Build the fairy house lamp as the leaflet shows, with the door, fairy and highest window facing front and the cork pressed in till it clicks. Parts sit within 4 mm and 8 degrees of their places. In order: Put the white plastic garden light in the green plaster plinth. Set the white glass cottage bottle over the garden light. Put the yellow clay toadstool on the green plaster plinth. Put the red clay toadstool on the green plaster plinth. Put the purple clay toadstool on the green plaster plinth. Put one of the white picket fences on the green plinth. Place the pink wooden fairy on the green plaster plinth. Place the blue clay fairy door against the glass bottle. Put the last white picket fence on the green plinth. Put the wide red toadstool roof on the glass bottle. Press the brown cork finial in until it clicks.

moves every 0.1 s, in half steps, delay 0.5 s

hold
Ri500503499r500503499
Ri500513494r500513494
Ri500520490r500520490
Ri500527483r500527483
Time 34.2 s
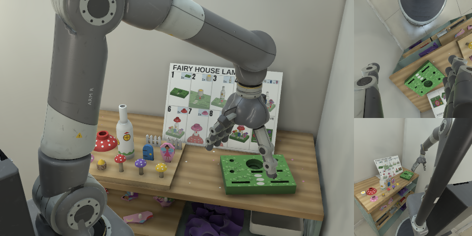C530 R540645457500600500434500575152t500408676i530590678m500590678r470590678e460536413

Ri500521485r500521485
Ri500514489r500514489
Ri500507494r500507494
hold
Rt500501500m500499500
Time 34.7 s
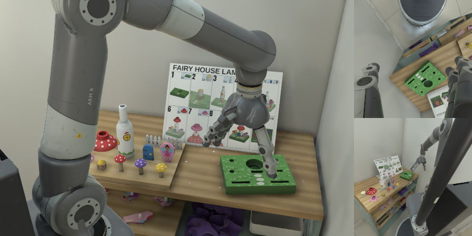C530 R540645457500600500434500575152t500407676i530610668m500590678r470610668e460536413

R498490502t500509500m500491500
R492476507t500512500m500488500
R471464522500502500500t500511499m500489499
R445460544500504500500t500509499m500490499
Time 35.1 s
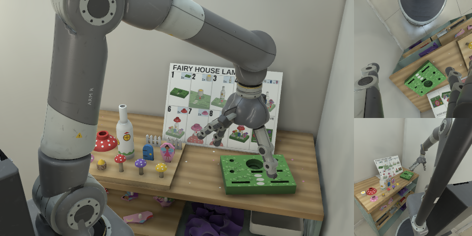C530 R540645457500600500434500575152t500407676i530624657m500590678r470624657e460536413

R422464565500506500500t500507500m500489500
R409476574500508500500t500507500m500488500
R405488577500508502500t500507500m500488500
R403496579500508502500t500507500m500488500
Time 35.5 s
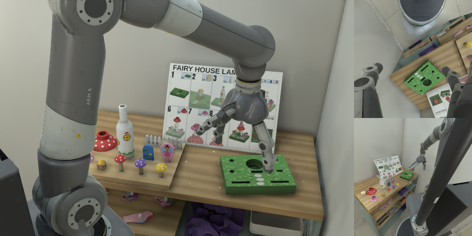C530 R537640459500600500435500576136t500419676i530625657m500578678r470625657e458536411

R403500581500508502500t500508500m500488500
R403502581500508502500t500508500m500488500
R405502579500508500500t500509500m500488500
R405502579502508500500t500509500m500488500
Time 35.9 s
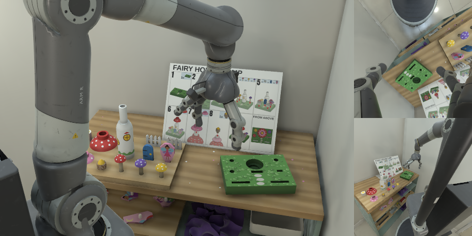C530 R518635475500600500439500579113t500427676i530625657m500564678r470625657e451535408

R403502579502508502500t500510499m500488500
R403502579502508502500t500510500m500488500
R405502579502510502500t500510500m500495500
R405502579500510502500t500511500m500495500
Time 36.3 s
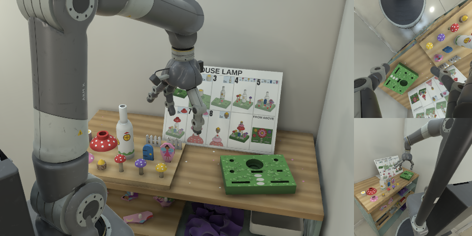C530 R496635493501600499445501583090t500436676i530625657m500549678r470625657e449535411

R403502579500508502500t500511500
R403504579502508502500t500512500
R403502577502510500500t500512500
R403502579502510500500t500506499i500498502m500488498r500498502
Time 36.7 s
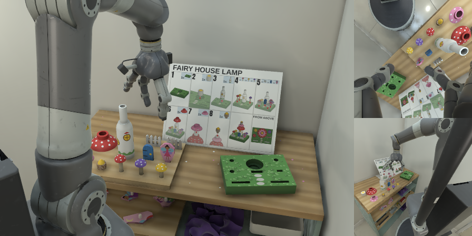C530 R474635510501600500451501587066t500446676i530625657m500536678r470625657e450536420

R405506579502508502500t500503500i500501500m500499500r500501500
R405510579502508502500t500506499i500499501m500495499r500499501
R407518578502508500500t500502500i500500499m500505501r500500499
R407530576502508500500
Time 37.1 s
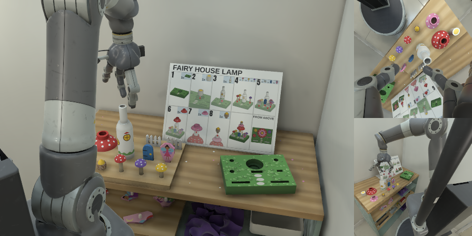C530 R453636528500600499458501591051t500459676i530625657m500534678r470625657e451540434

R414550570502506502500i500504496r500504496
R426572561504506502500i500505496m500502500r500505496
R447584546504506500500
R468586528502504500500
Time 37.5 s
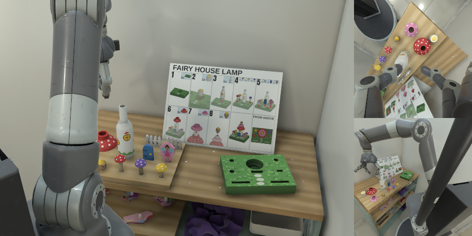C530 R431638546500600499464501593041t500465676i530622659m500529677r470622659e447548451

R487570515502502502500i500501499r500501499
R500548504
R504524500
R502506500502502500500
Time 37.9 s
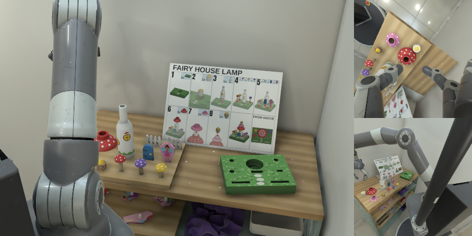C530 R414653559501600499470501595045t500465676i530624658m500533678r470624658e440561467

R502500500
hold
hold
hold
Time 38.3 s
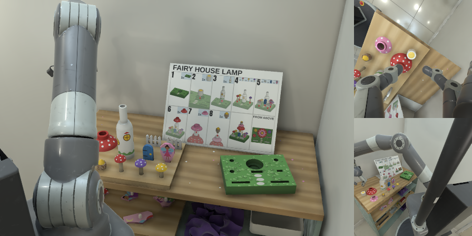C530 R412664561500600499471501596045t500465676i530625657m500533678r470625657e440565471

R499502492
R497508486
R497530490
R500556496
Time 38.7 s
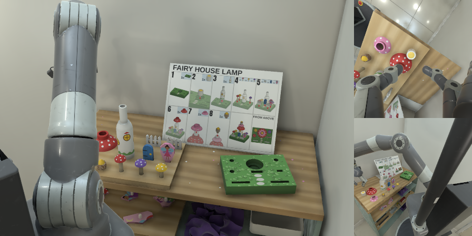C530 R413664561500600500471500596045t500465676i530625657m500533678r470625657e440565471

R502574500
R500576500
R500566498
R500550500
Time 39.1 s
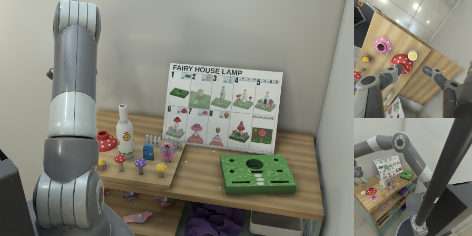C530 R412667559500600500471500596045t500465676i530625657m500533678r470625657e440564471

R500534500
R500524498
R500512498
hold
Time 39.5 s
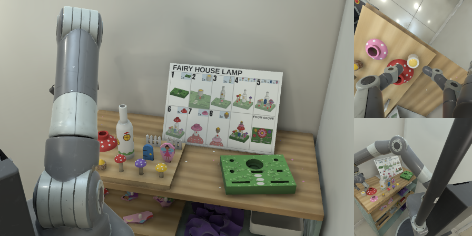C530 R412684559500600499471501596045t500465676i530625657m500533678r470625657e440570476

hold
hold
hold
R500500500t500504500m500496500
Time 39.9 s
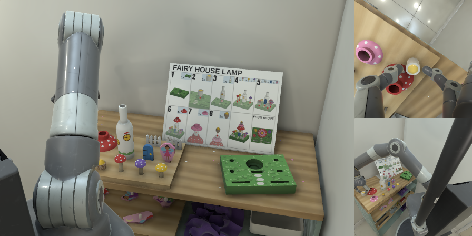C530 R412689559500600499471501596045t500465676i530625657m500533678r470625657e440572477

R500502500t500505500m500495500
Rm500495500
Rt500505500m500495500
Rt500504500m500495500
R502496500t500504500m500495500
R502482500t500502499i500499501m500495498r500499501
R502462500t500508497i500496504m500487495r500496504
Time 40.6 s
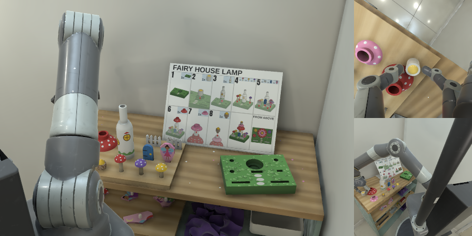C530 R412690559500600500471500596038t500468676i530625657m500529678r470625657e440572478

R504428500t500513495i500493506m500479492r500493506
R510398497t500514496i500491507r500491507
R526382498t500514496i500491507m500479493r500491507
R544386499i500494504r500494504
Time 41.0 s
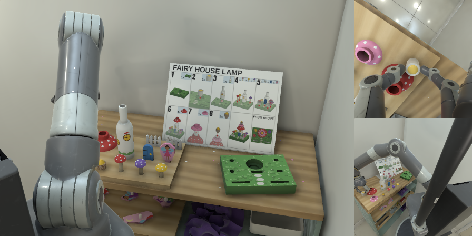C530 R412688559500600500471500596032t500471676i530625657m500526678r470625657e440571477

R574412501i500497502r500497502
R598444499
R618482494
R626510490
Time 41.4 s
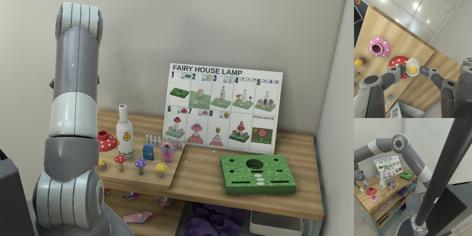C530 R415668559500600500471500596030t500472675i530612668m500525677r470612668e441563470

R627520481
R625522474
R624522466
R624522464
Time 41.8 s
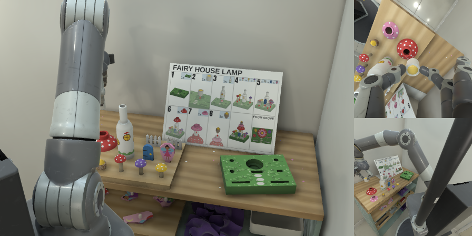C530 R435655558500600500471500596030t500472675i530606672m500525678r470606672e449558464

R622522460500502500500
R617520456
R617520454
R617522454
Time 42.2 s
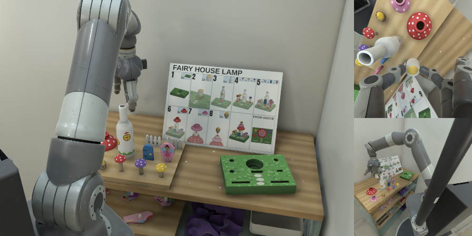C530 R463659553500600500471500596030t500472675i530605672m500525678r470605672e460556460

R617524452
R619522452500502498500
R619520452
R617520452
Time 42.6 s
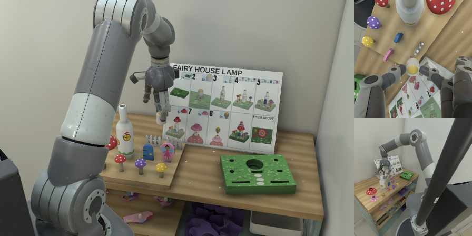C530 R490664543500600500472500596030t500472675i530605672m500525678r470605672e470556455

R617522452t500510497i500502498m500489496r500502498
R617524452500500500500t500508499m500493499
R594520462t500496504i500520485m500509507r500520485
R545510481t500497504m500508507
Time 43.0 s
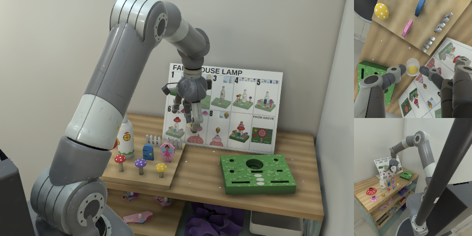C530 R516669532500600500473500596010t500479673i530605672m500512674r470605672e480557451

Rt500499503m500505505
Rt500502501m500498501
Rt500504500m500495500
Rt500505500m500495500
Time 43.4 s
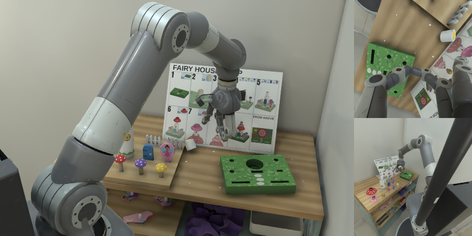C530 R541674522499600500473500596000t500485673i530606671m500506673r470606671e491562449

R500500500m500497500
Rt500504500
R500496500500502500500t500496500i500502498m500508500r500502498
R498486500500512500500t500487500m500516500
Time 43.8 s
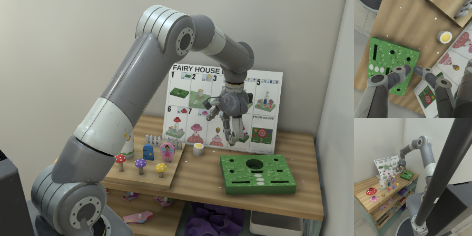C530 R542674522500600500473500596002t500484676i530623659m500509678r470623659e491562449

R494476504500526500500t500479500m500523500
R483468513500544500500t500481500i500503497m500519500r500503497
R474468524500560500500
R466480532500570500500
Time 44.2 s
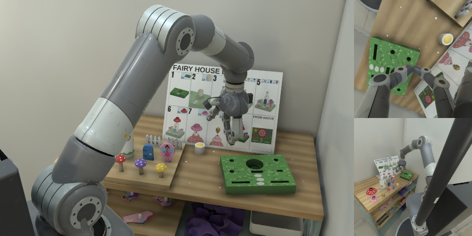C530 R542674522500600500473500596000t500487676i530623659m500509678r470623659e491562449

R462496533500574500500
R462508533500574500500
R464512530500574500500
R466514528500574500500
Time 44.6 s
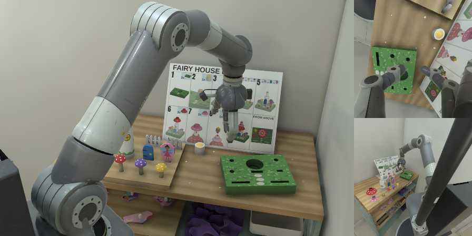C530 R539668525500600500506500600041t500467676i530622659m500532678r470622659e487560450

R468518528500574500500
R468522528500574500500
R468526528500574500500
R470532526502574500500
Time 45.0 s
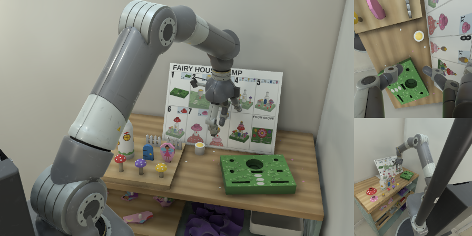C530 R530669532500600500560500580045t500464676i530622659m500533678r470622659e480561456

R474538524502572500500
R479544517500564500500
R485542511500552500500
R492532507502534500500
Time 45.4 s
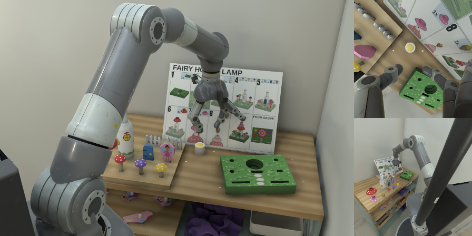C530 R523673539500600499594500534045t500464676i530622659m500533678r470622659e475564463

R500520500502520500500
R500510500
hold
hold
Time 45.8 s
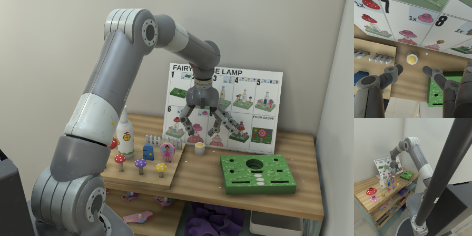C530 R518683543500600499599500485045t500464676i530622659m500533678r470622659e470569469

hold
R502508498
R502518498500500498500
R502526500
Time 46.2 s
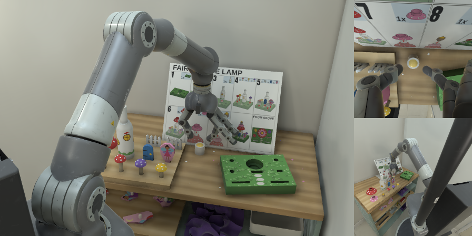C530 R518686543500600500597500476045t500464676i530622659m500533678r470622659e470570470

R502530500
R502528500
R500520500
R498510500500500500500
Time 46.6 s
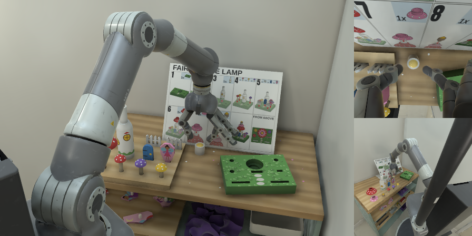C530 R518687543500600500597500476045t500464676i530622659m500533678r470622659e470570471

hold
hold
hold
Rt500505500i500503498m500494500r500503498
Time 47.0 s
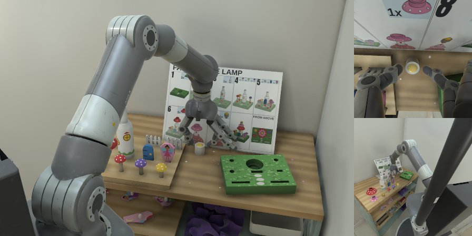C530 R518693543500600500597500476045t500464676i530622659m500533678r470622659e471573473

R502502500
Rt500505500
Rt500505500m500494500
Rt500505500m500495500
R498498500t500502500m500499500
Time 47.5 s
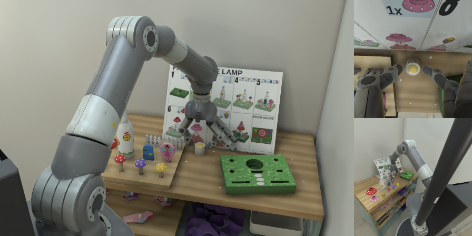C530 R518694543500600500597500476044t500465676i530623659m500532678r470623659e471573473

R500486500t500505498i500498502m500492497r500498502
R502472498t500510497i500493506m500483494r500493506
R515454489t500514495i500493506m500477491r500493506
R533444478t500514495i500492506r500492506
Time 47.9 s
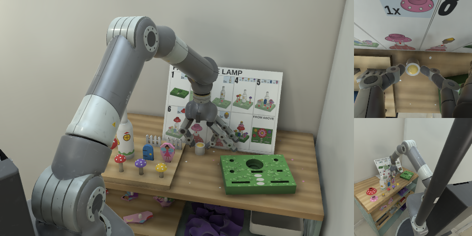C530 R519694543500600500597500476032t500470676i530624657m500526679r470624657e471573473

R559450460t500515495i500492506m500478492r500492506
R583462446i500492506r500492506
R596476437i500492505r500492505
R598486435i500492505r500492505
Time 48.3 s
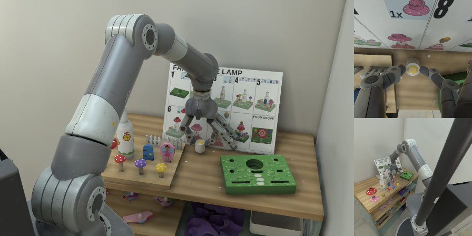C530 R520688542501600500597500476030t500471676i530619661m500525678r470619661e471570471

R596496435i500492505r500492505
R594502438498502500500i500492505r500492505
R585508446i500492504r500492504
R567514457
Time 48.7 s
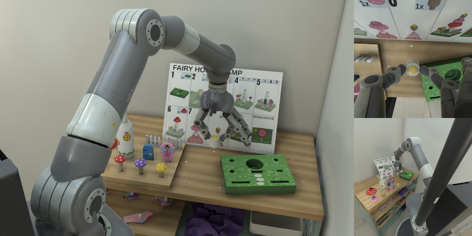C530 R536679531501600500597500476029t500472676i530610668m500525678r470610668e478567464

R542518473
R519518485i500497501r500497501
R506510494
R502502500
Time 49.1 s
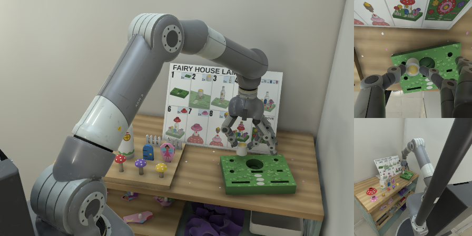C530 R557679518500600499597500476029t500472676i530600674m500525678r470600674e488569460

hold
hold
R498500500
R498504500
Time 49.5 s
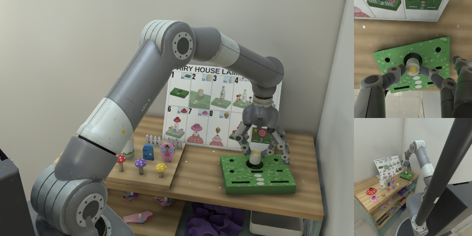C530 R563683513500600499597500476029t500472676i530595676m500525678r470595676e492572459

R500508500500500502500
R500510500
R502510500
R500510500
R500510500
